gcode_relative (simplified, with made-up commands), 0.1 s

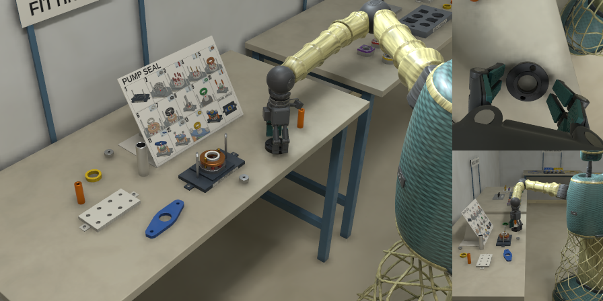R 482 -408 24, 0 0 -100, -15 99 0, 90. Base. Camera 632 1157 1112, 1 -81 -58, -100 -1 0

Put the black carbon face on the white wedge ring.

G91 G1 X0.2 Y0.2 Z-2.1 A-0.2 B-0.2 C0.0 S89.7
